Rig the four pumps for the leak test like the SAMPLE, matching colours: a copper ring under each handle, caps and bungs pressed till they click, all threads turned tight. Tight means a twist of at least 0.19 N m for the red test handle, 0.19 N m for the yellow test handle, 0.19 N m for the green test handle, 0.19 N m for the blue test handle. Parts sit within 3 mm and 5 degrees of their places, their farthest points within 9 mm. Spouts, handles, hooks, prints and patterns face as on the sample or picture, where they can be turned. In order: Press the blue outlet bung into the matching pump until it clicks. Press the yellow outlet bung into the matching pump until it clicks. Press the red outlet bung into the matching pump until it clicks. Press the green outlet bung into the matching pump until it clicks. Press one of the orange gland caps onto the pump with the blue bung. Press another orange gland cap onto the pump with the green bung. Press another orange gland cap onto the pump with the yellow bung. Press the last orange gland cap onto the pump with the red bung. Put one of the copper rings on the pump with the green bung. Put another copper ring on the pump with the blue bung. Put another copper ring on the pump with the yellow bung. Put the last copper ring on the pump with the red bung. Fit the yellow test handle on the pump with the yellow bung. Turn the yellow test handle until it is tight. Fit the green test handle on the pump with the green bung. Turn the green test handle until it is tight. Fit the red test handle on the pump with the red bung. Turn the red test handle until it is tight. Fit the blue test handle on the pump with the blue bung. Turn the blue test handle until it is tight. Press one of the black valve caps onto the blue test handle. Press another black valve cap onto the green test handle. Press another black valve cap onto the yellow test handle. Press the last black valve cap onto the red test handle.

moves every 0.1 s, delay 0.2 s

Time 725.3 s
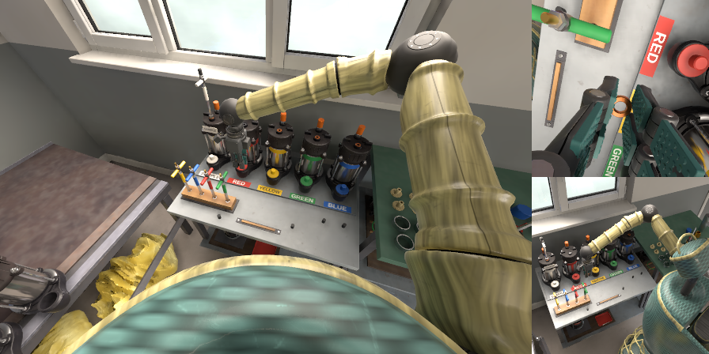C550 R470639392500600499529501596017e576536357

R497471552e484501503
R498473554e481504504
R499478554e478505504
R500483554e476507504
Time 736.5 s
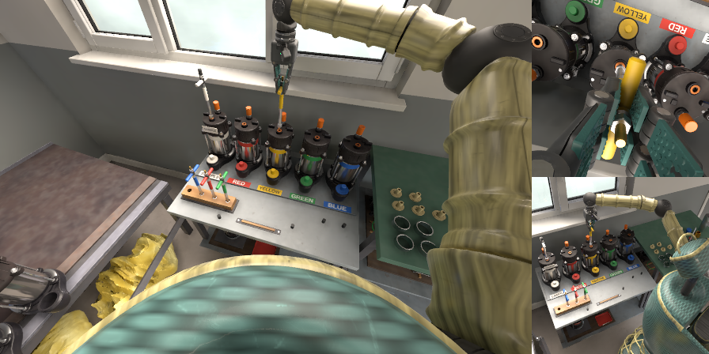C550 R512581431500600500404500529012e600532348

R500508500
R499505499
hold
hold
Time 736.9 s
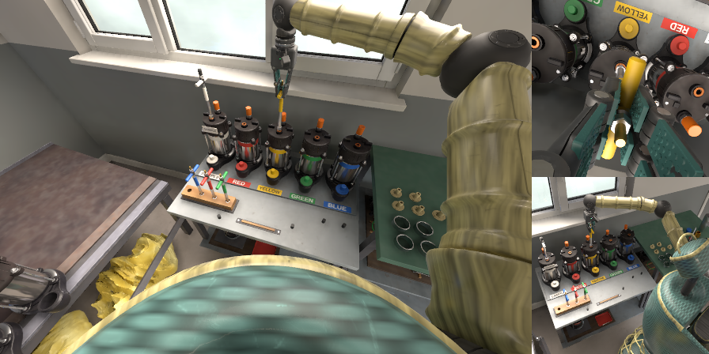C550 R512585431500600500404500529012e601534349

R499502500500521500500
R500502500500543500500e499494498
R500502500500552500500
R499502500500553500500e498492498
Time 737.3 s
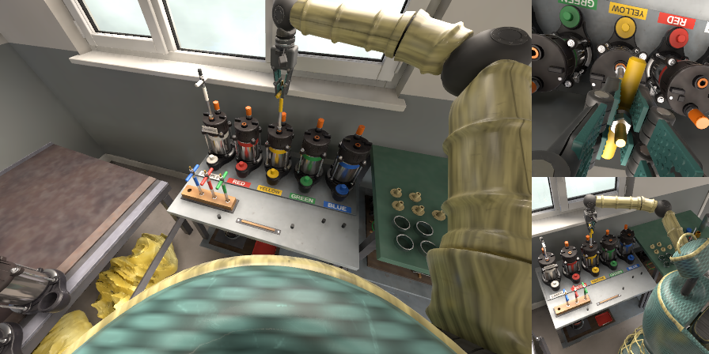C550 R513585431500600500412500548012e601533349

R499502500500553500500
R499502500500552500500e498492498
R499502500500552500500
R499502500500552500500e497490498
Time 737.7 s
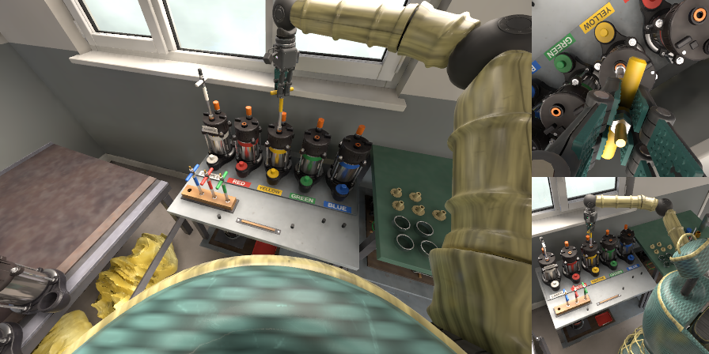C550 R513584431500600500472500596012e600529348

R499502500500552500500
R499502500500551500500e496489497
R499502500500551500500
R499502501500552500500e495490497
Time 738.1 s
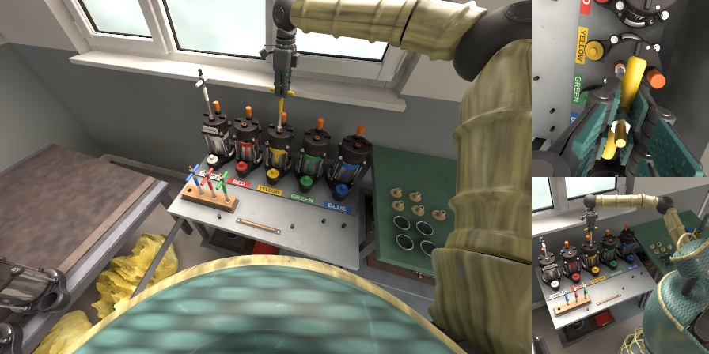C550 R513585431500600500548500588012e599525346

R499502501500552500500
R499501501500552500500e494488497
R499499501500553500500
R499496501500550500500e493486496
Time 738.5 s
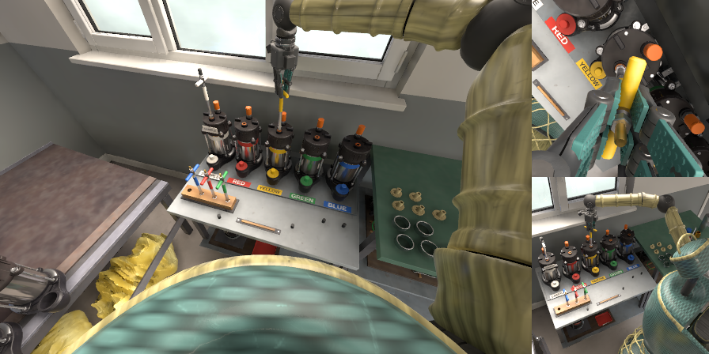C550 R513584431500600500596500529012e597519345

R499496501500532500500
hold
hold
hold
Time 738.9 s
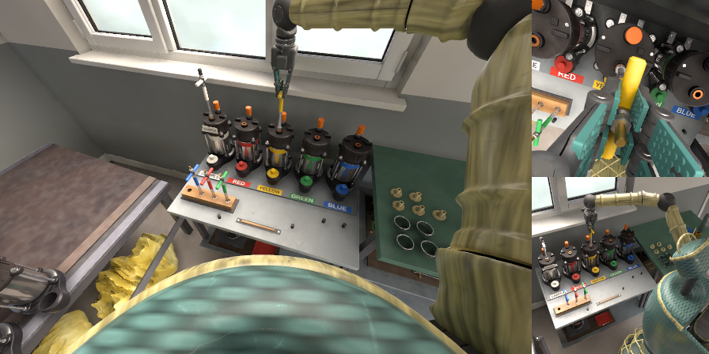C550 R513584431500600500596500473012e595514343

R499498501
R500500500500500500540
R500500500500500500540
R500500500500500500540
R499500500500499500540
R499499500500499500537
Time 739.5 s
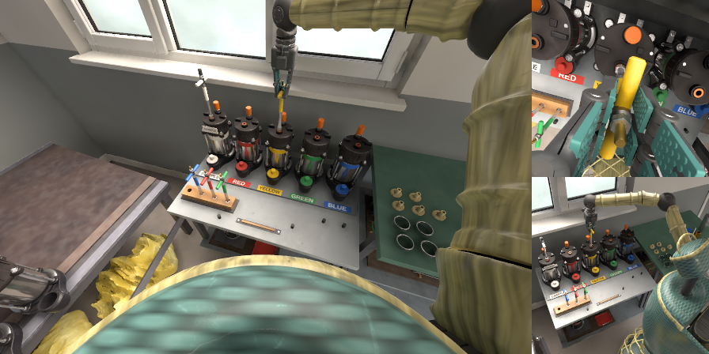C550 R513585431500600500596500471028e595514343

hold
hold
hold
hold
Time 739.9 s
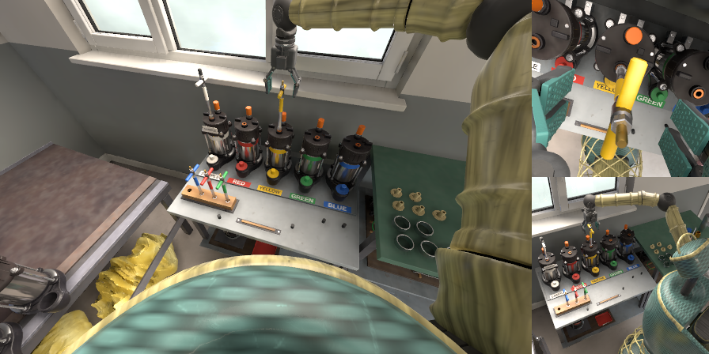C550 R512585431500600500596500472090e595514343

R500500499
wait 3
R494499486500479500500e507502499
R489499470500457500500e515504496
R490499457500449500500e521504493
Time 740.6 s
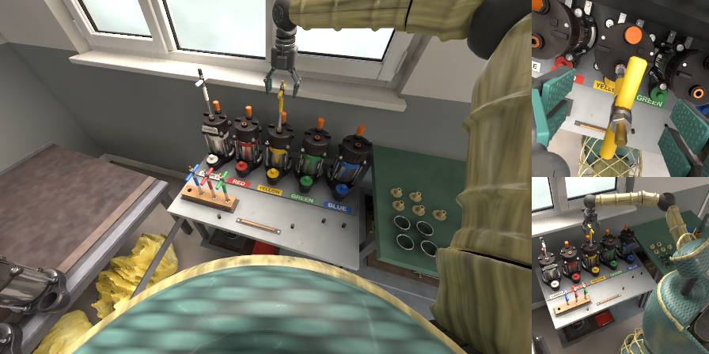C550 R512585430500600500596500472090e595514343

R491500453499448500500e523505492
R488500464499448500500e515508498
R484501481499448500500e503512505
R479501497499448500500e491514511
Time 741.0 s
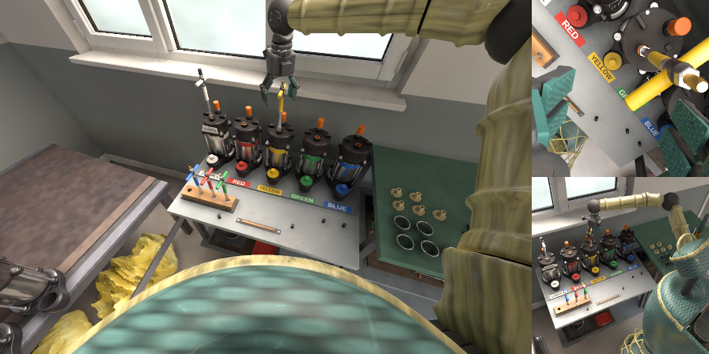C550 R508584414500600500591500541090e603515340

R476500510500452500500e482515515
R477500528500470500500e471514518
R483501541500489500500e466511518
R506501542e484509510
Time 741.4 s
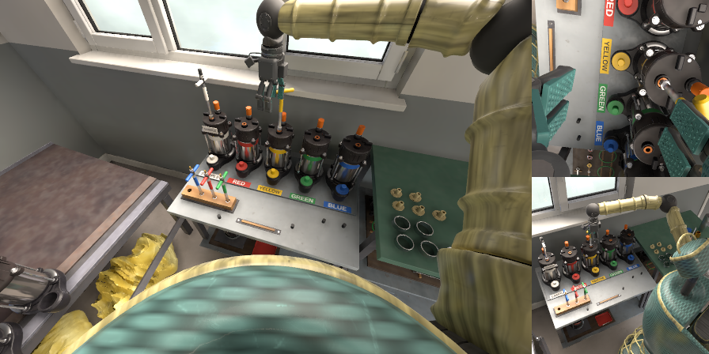C550 R500585412500600500538500592090e600521344

R533500531e509507500
R555500509e535504488
R560499488e551501479
R546499468e552498475
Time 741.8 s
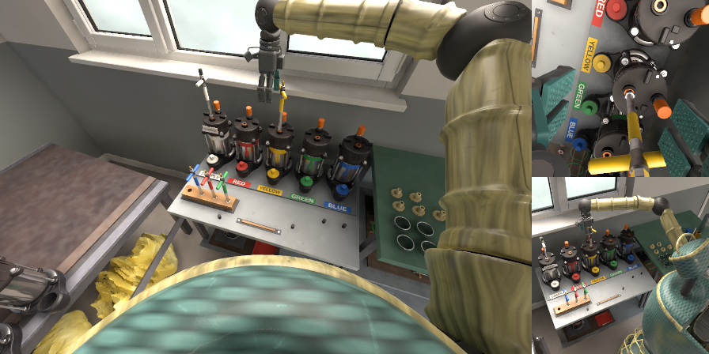C550 R503585427500600499529501596090e595525348

R523500456e539494477
R492500457e516492487
R465499468e490491502
R446500490e465494517
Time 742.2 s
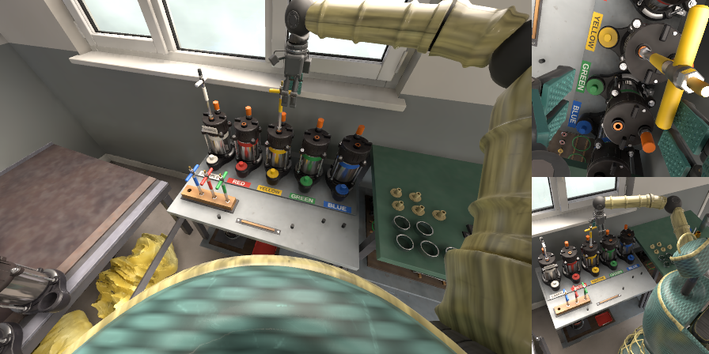C550 R521585417500600501529499596090e614525339

R439501511e450498524
R452501531e449504524
R475500542e459507519
R508500542e483509510
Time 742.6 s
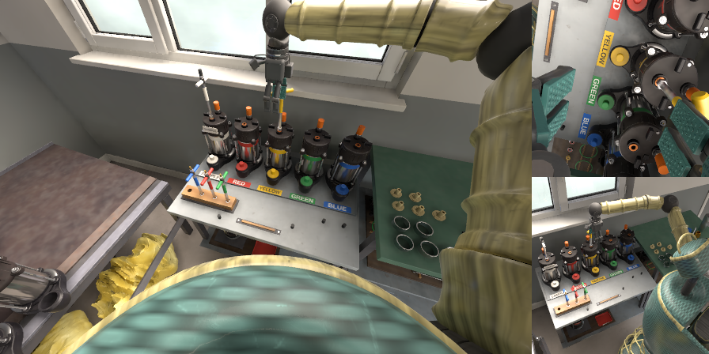C550 R503585411500600500529500596090e603522344

R535500532e509508500
R554500510e535504489
R559499488e551500479
R546499468e551497475
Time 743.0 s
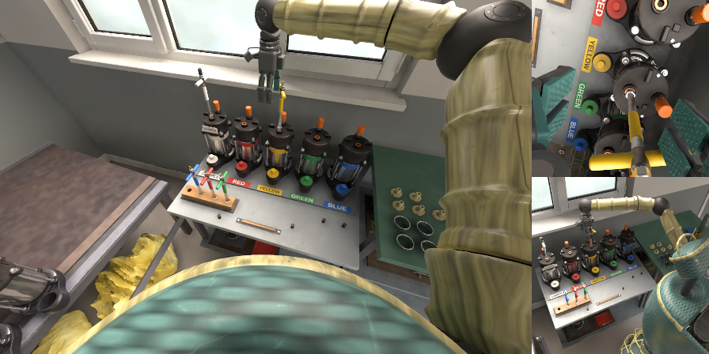C550 R503585427500600499529501596090e594525348

R524500457e540495477
R492500458e516493488
R465499468e490492502
R446500490e465494516
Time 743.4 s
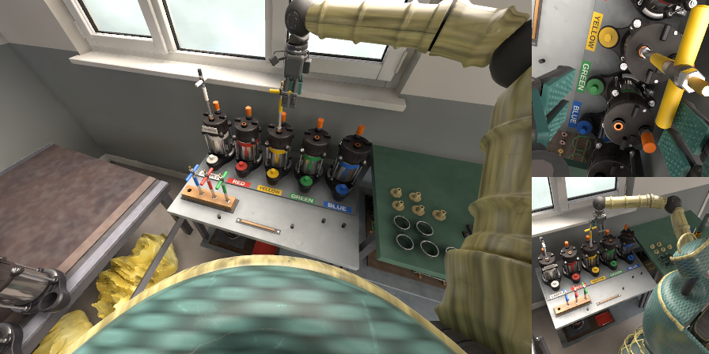C550 R521585417500600501529499596090e614525339

R440500510e450497524
R455501523e454502522
R474499527e467504515
R491489521e481500507
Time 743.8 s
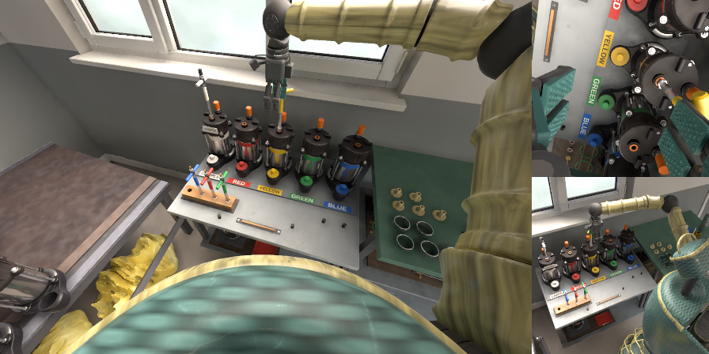C550 R503585411500600500529500596090e603522343

R499479515e490495501
R508480520e494497501
R516488528e496501502
R528495526e506504500
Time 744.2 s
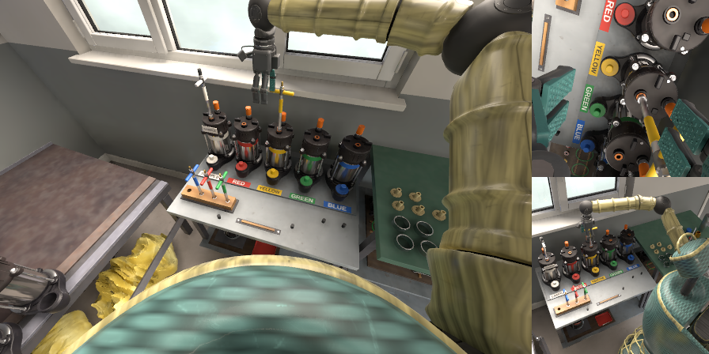C550 R496581420500600500529500596090e592522347

R535499517500500500460e516504496
R532499507500500500460e518502494
R521499501501500500460e515501495
R509500500501500500468
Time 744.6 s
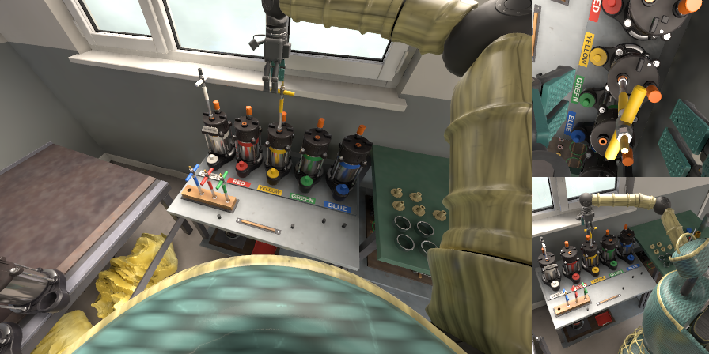C550 R507578430500600499529501596087e595523347

R502500500
hold
hold
R500509500500504499500
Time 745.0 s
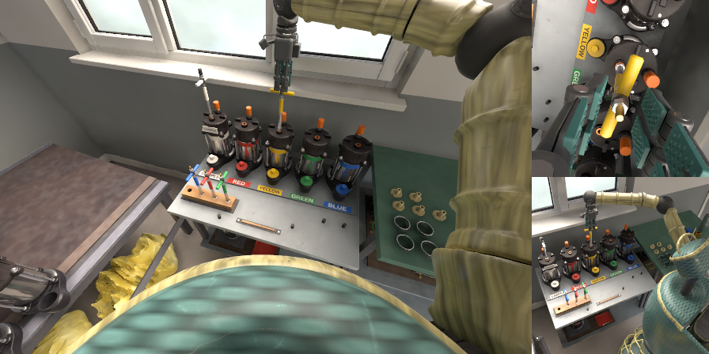C550 R513578431499600500529500596036e599523346

R500519500500508499500
R500519500500506500500
R500514500500502500471
R500506499
